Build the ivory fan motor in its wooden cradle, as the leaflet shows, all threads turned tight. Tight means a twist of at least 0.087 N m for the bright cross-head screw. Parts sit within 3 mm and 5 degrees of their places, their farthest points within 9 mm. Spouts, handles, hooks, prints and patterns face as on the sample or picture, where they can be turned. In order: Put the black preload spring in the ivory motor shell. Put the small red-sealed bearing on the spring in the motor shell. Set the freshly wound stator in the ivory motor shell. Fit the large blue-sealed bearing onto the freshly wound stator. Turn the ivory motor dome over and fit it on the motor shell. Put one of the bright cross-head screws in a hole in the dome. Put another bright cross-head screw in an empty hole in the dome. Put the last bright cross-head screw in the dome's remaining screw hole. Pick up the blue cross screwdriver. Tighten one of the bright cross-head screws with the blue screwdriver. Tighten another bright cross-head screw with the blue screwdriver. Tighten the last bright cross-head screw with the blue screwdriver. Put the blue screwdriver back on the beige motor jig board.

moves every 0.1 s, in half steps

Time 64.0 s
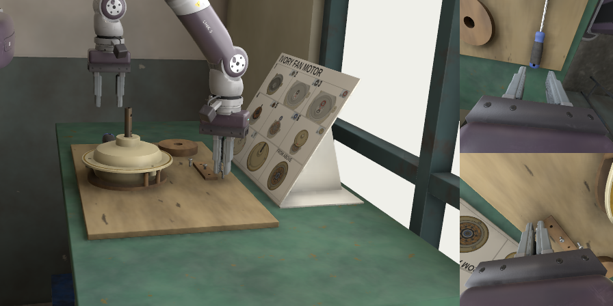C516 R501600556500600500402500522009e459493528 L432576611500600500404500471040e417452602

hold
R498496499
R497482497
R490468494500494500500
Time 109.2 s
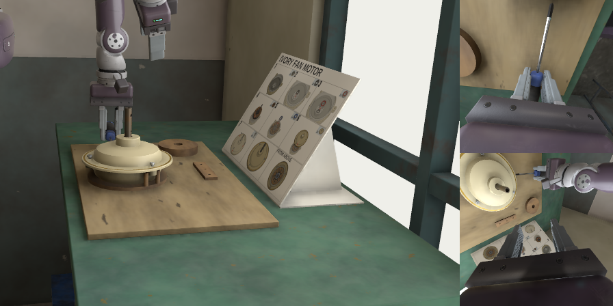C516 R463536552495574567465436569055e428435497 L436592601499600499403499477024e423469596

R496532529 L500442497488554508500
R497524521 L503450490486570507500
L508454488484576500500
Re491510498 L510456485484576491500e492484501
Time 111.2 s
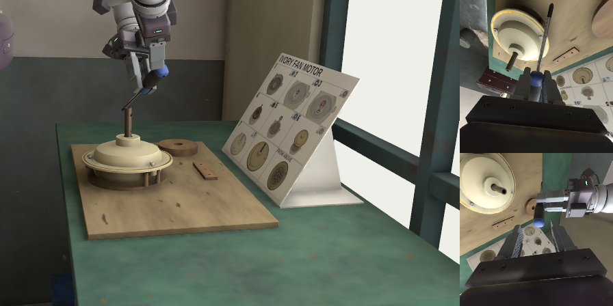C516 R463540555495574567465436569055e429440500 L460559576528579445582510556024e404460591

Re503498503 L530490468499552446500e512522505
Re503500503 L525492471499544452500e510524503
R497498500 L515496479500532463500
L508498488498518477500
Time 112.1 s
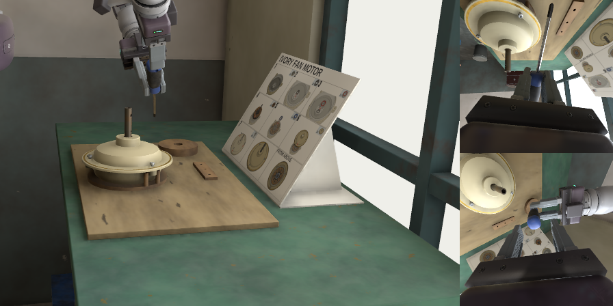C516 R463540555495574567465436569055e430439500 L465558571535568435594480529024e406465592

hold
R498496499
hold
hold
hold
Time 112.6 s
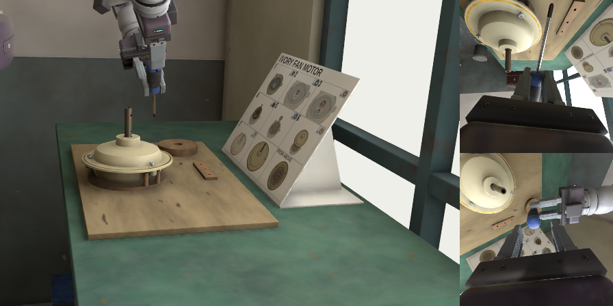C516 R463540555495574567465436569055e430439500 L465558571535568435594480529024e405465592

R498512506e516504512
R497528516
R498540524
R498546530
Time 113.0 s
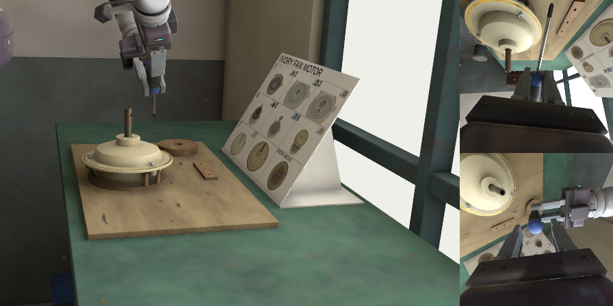C516 R463545558495575566465436569055e434442504 L465558571534568435594480529024e406465592

R495544533
R495538533
R496528526
R496518517
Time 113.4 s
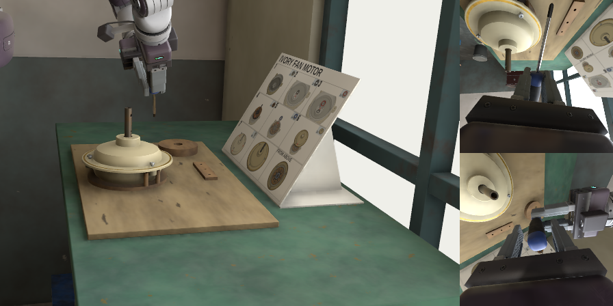C516 R463554565495575566465436569055e437449509 L465558571535568435594480529024e406465592

R496508507
L498498499
R498498499
hold
R498498499500500500460
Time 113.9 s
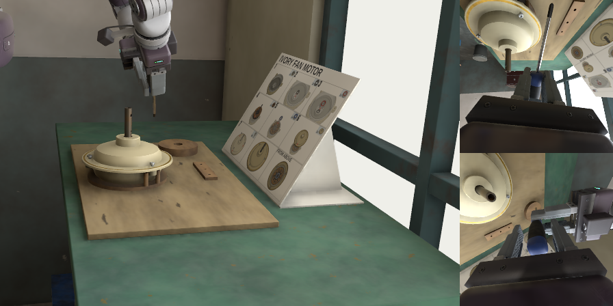C516 R463555566495575566465436569055e437450510 L465558571535568435594480529024e406465592

R498498499500500500460
R498498499500500500460
R498500499500500500472
hold
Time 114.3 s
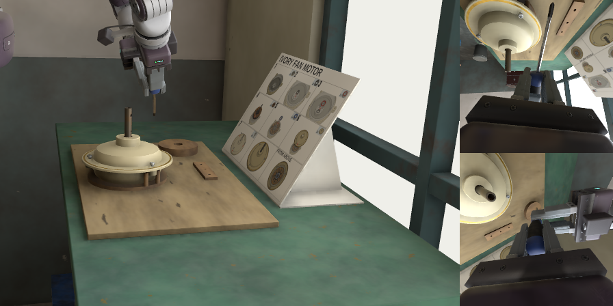C516 R463555566495575566465436569027e437450510 L465558571534568435594480529024e406465592

hold
hold
hold
L498498499500502500518
hold
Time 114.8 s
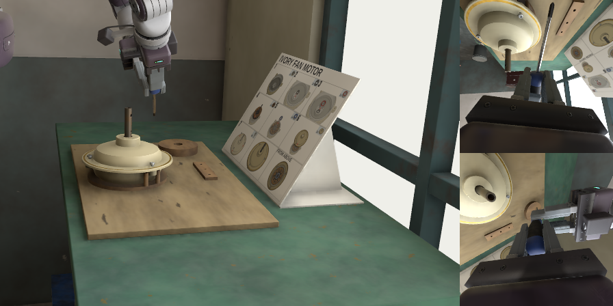C516 R463555566495575566466436569027e437450510 L465558571535568435594480529036e406465592

hold
R498496499
hold
hold
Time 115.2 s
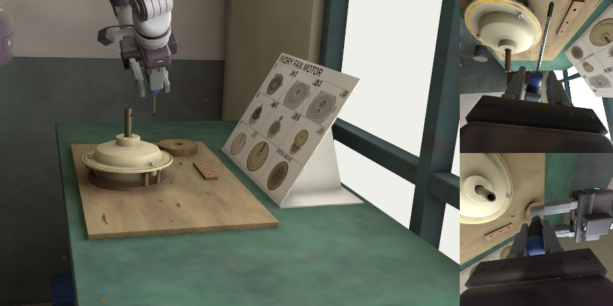C516 R463555566495575566465436569027e437450510 L465558571534568435594480528042e406465592

L493490505
L487478518
L480468538502498501500
L472464560506498505500
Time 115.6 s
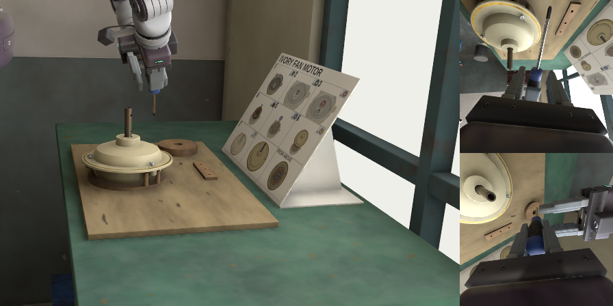C516 R463555566495575566465436569027e437450510 L463554575535568436594480529042e404462593

L465474578513498509500
L462494594524498515500
R498498499498492493500 L461510604528496519500
R496500499493478481500 L463514605530496520500
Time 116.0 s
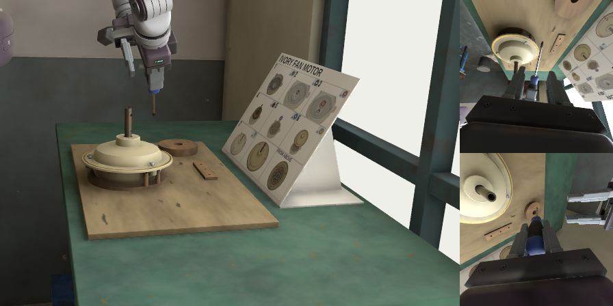C516 R462555566495575566463437568027e437450510 L455552595529580447595485529042e399456598

R492500501486458467500 L467514590527496518500
R489498501481438452500 L474510567521496513500
R489496501479424442500 L483506541513498509500
R487496500479416442500
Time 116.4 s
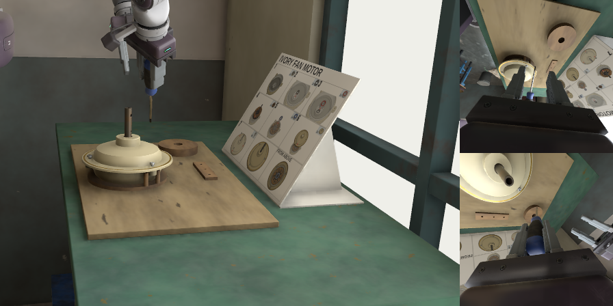C516 R461555567495584554420464549027e433448513 L450555610522589460595490529042e399455602

R490496499480410446500
R490496499481408449500
R490496499481406455500 L500498500
R489494501481404457500
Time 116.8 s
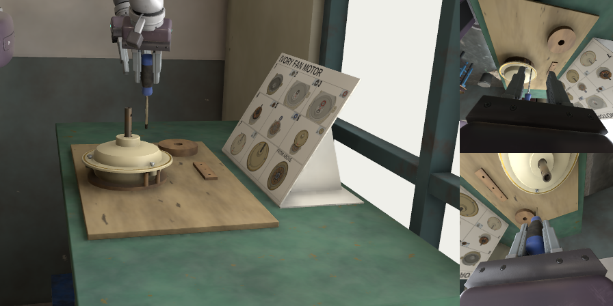C516 R459554568497593538401502486027e430445517 L450555610521589461595490529042e399455602

R489494501482402463500 L498498499
R487496500482400466500
R487496500484398470500
R489496501484398476500
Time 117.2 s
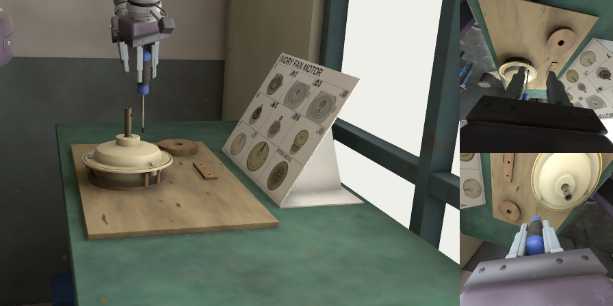C516 R457554568497597523441517421027e427445521 L450555610521589461595490529042e399455602

R489498501484398479500
R489502501484398481500
R489504501485398484500
R492506501484400488500
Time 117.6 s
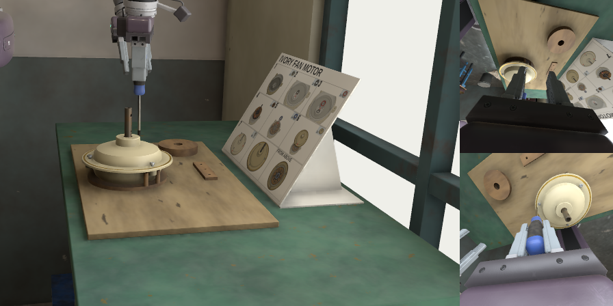C516 R455554569498600509515509402027e426446525 L450555610521589461595490529042e399455602

R496504499487414491500
R495504496490436497500
R497502497494462498500
hold
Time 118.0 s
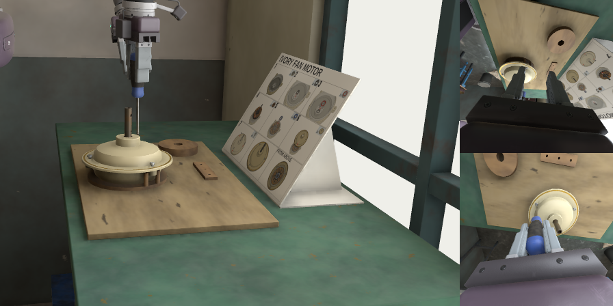C516 R454555569500600500560500420027e425448529 L450555610521589461595490529042e399455602

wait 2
R498498496500500500500
hold
L498498496
hold
L498498496
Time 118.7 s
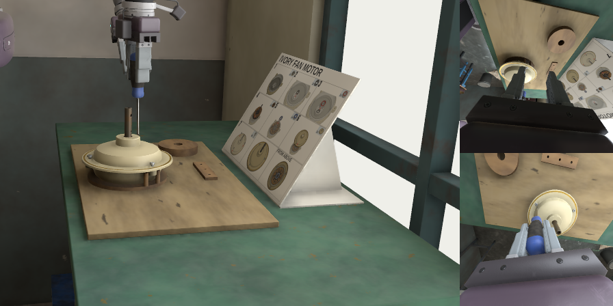C516 R454556569500600500561500421027e425448529 L450555610521589461595490529042e399455602

hold
hold
R502500501
R506504505
R506506505
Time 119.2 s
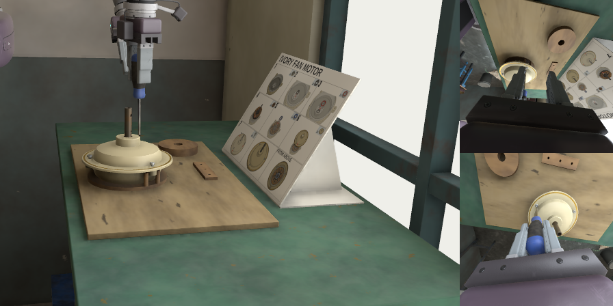C516 R455556570500600500561500421027e426449529 L450555610521589461595490529042e399455602

R504504501
R500502497
hold
R497500497
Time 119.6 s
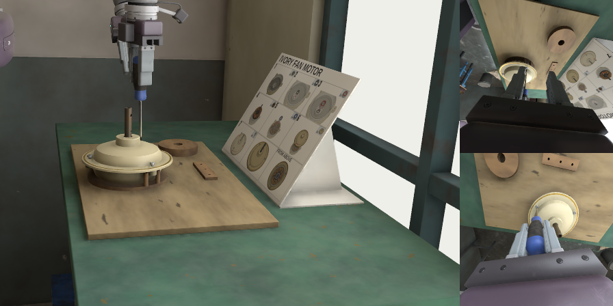C516 R456557570500600500561500421027e426450530 L450555610521589461595490529042e399455602

R498502499
R501502498500502500500
R501502498500506500500
R500500500500510500500
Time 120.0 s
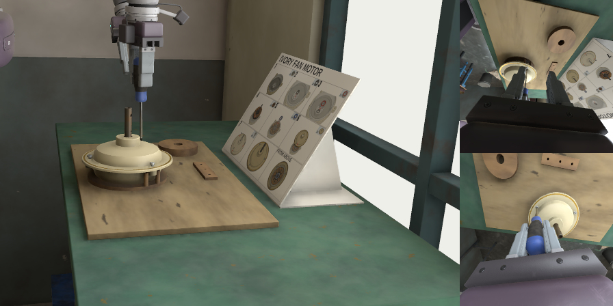C516 R456558571500600500559500419027e427451530 L450555610521589461595490529042e399455602

R497500500500510500500
R496502499500510500500
R495502496500510500500
R495500496500512500500
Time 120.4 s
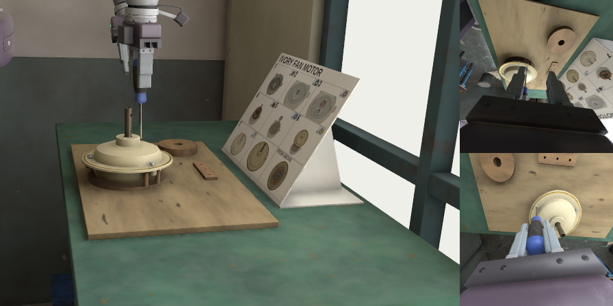C516 R456559571500600500552500415027e427451531 L450555610521589461595490529042e399455602

R497500495502512501500
R497502495502510501500
R500502494502510501500
R500502494499510502500
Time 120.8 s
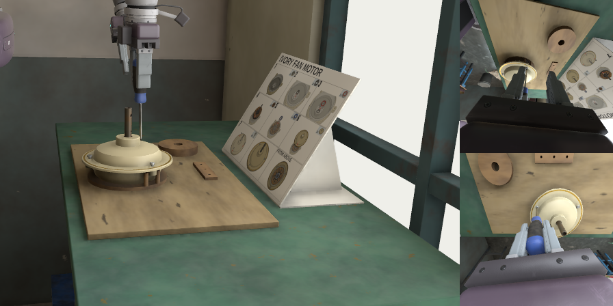C516 R456559570500600501545501411027e427451530 L450555610521589461595490529042e399455602

R501500496499510502500
R501502498499510502500
R500502500500512500500
R498500499498512499500
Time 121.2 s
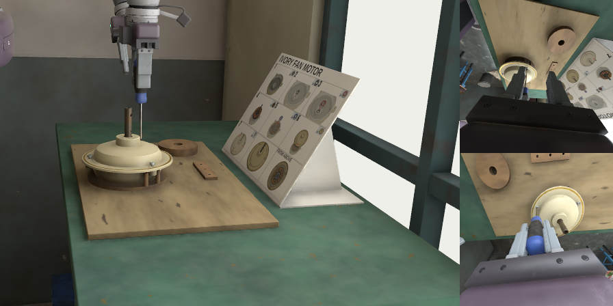C516 R456559571500600500537500407027e427451530 L450555610521589461595490529042e399455602

R497500497500510500500
R497500497500508500500
hold
hold
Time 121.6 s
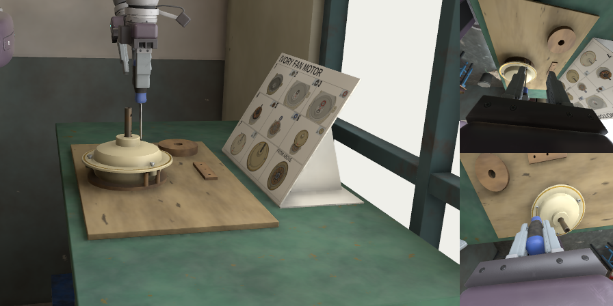C516 R456559571500600500533500406027e427451531 L450555610521589461595490529042e399455602

R498502499500524500500
R500504500500552500500
R500504500502582501500
R500504500502604501500
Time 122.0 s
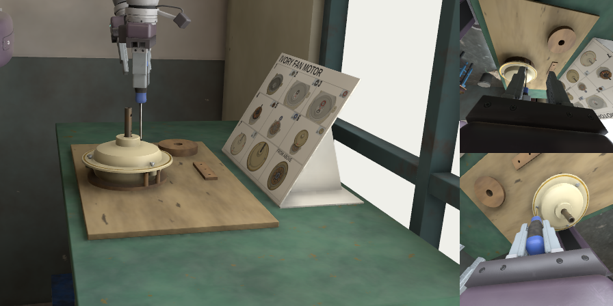C516 R456559571500600500488500401027e427451531 L450555610521589461595490529042e399455602

R502504501502616501500
R502502501502618501500
R501502498502618501500
R501502498503618500500
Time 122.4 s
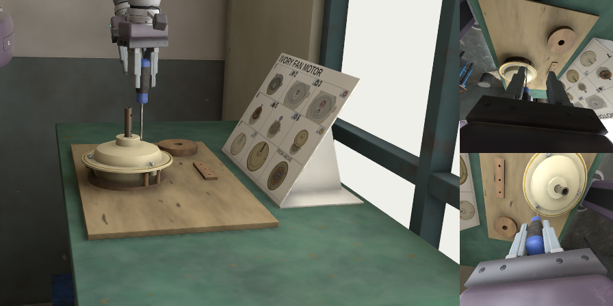C516 R457559571500600500417500444027e427452531 L450555610521589461595490529042e399455602

R503502497503618500500
R503502497502618501500
R503502497502618501500
R500502497500620500500
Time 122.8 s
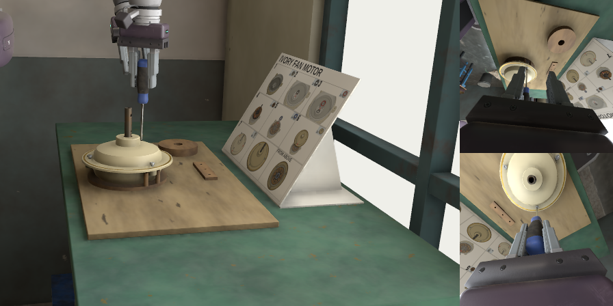C516 R457559571500600500404500528027e428452531 L450555610521589461595490529042e399455602

R500502497500620500500
R501502496503618500500
R500502494503618500500
R498502496503618500500
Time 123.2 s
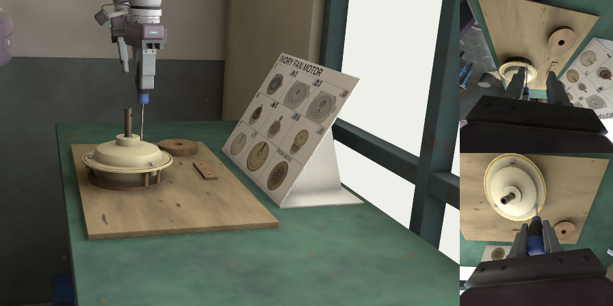C516 R457559570500600499460501592027e428452531 L450555610521589461595490529042e399455602

R498502496500618500500
R497502497502618501500
R497502497503620500500
R495502496501618498500
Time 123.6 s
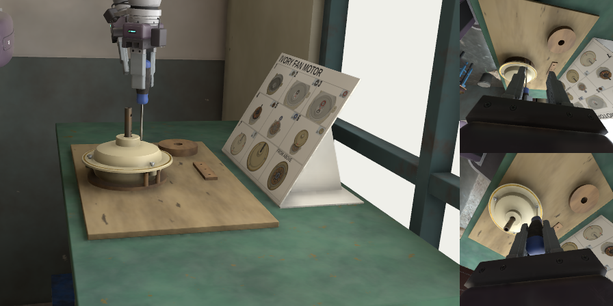C516 R457559570500600499544501590027e428451531 L450555610521589461595490529042e399455602

R497502497501618498500
R496502499503618500500
R497502500503618500500
R497502500501614498500
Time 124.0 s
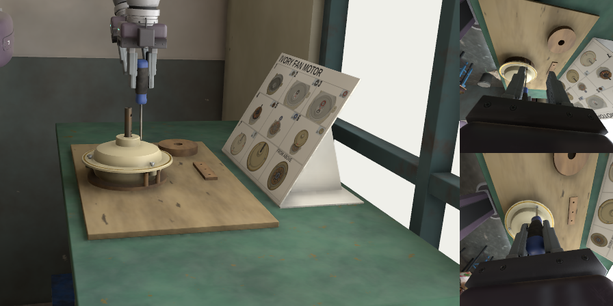C516 R456559570499600499597501524027e428451531 L450555610521589461595490529042e399455602

R497502500501594498500
R498502499501568498500
R500502497503538500500
R500502497
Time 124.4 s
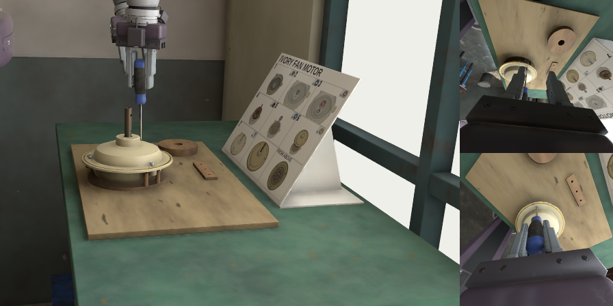C516 R456559570499600500598501482027e427451531 L450555610521589461595490529042e399455602

hold
hold
R498494499
R498486499500496500500
R500484497500478500500
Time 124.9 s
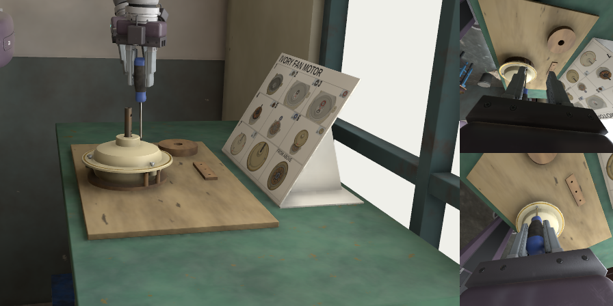C516 R456558570499600500599501485027e427450530 L450555610521589461595490529042e399455602

R500490494501454498500
R500494494501424498500
R501496496500400500500
R501498498500392500500
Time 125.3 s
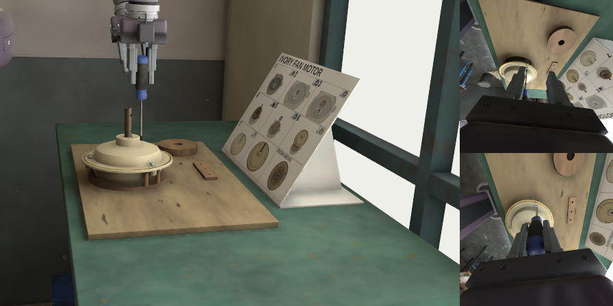C516 R456557570499600500590501544027e427449530 L450555610521589461595490529042e399455602

R501498498500390500500
R501498498501388498500
R501496498501388498500
R500496497498388499500
